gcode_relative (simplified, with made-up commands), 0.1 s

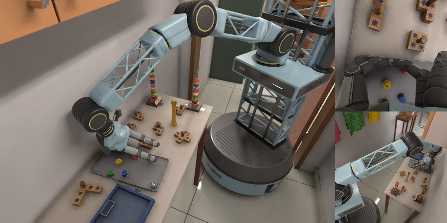R 859 -9 705, -35 -13 -93, -67 73 14, 8, tips 0 -17 158, 30 121 160, 0 14 161, -30 125 157. Base. Camera 1022 551 1357, -42 -65 -63, -84 55 -1

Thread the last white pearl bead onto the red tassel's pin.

G91 G1 X0.0 Y0.0 Z0.0 A0.0 B0.0 C0.0 S0.0
M100 (thumb) 0.0 1.6 -0.3
M100 (index) 0.0 -3.4 2.8
M100 (middle) 0.0 -2.1 -0.7
M100 (ring) 0.0 -3.5 3.0
